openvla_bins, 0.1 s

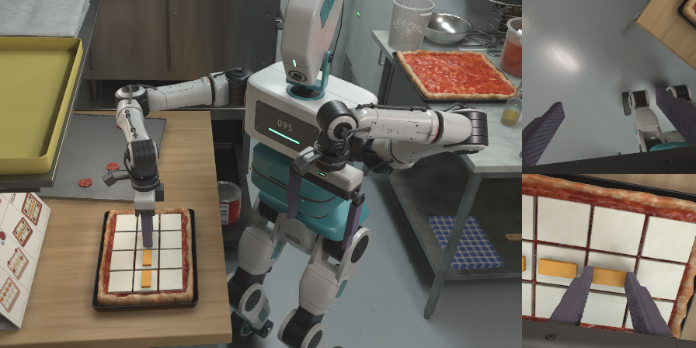R -294 159 1543, -6 80 59, -12 -59 79, 45. L 121 111 1237, -7 81 59, -77 -41 48, 128. Base. Camera 1114, 7 -81 -59

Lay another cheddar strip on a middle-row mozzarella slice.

128 129 129 128 128 128 113 128 128 128 128 128 128 255 128 128 128
